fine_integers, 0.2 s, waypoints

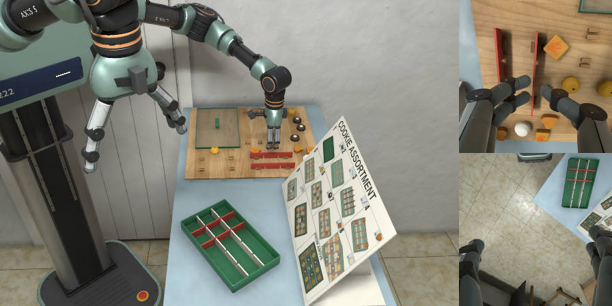R 623 -11 1379, 0 0 -100, 0 100 0, 126, tips 0 -75 146, 12 74 147, -12 74 147. L 366 589 922, 0 0 -100, -77 64 0, 11, tips 0 15 145, 12 -14 146, -12 -13 146. Base. Camera 1073 -225 1741, -58 52 -63, 67 75 0
62347,-1085,137868,-1,-31387,33,12610,0,-7490,14558,1152,7364,14674,-1151,7364,14674,36552,58921,92153,13324,-28412,-27,1130,0,1479,14504,1151,-1372,14622,-1152,-1350,14643,0,0,0

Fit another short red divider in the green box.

62298,-1120,137875,0,-31386,16,12610,0,-7487,14560,1152,7360,14675,-1151,7360,14675,36582,58916,92017,13326,-28408,-36,1186,0,1481,14505,1152,-1301,14623,-1152,-1329,14644,-7,-22,1
